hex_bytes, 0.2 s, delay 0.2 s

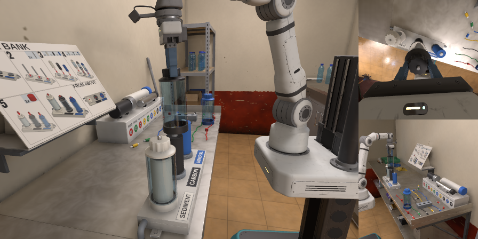R -22 45 589, 2 100 0, -17 0 99, 50. Base. Camera 413, -1 30 95, 100 3 0

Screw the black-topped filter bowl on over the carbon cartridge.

83785486F800800800A3D800800800
